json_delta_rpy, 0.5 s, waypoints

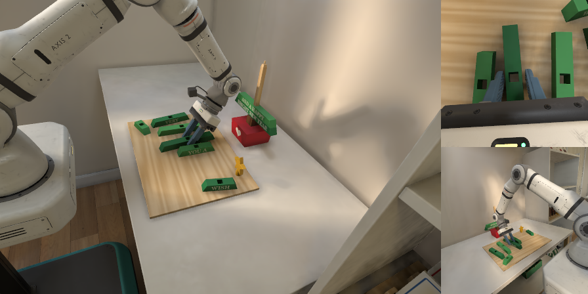R 513 86 26, -57 -4 -82, -6 100 0, 35. Base. Camera 276 -553 529, 39 69 -61, 90 -43 9

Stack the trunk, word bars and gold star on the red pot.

{"arm": {"position": {"x": 0.0, "y": -0.1, "z": -0.4}, "rotation": {"roll": 0.0, "pitch": -0.1, "yaw": 0.0}, "grip": 0.01}, "base": {"forward": -0.1, "left": 0.0, "turn_left": 0.0}}
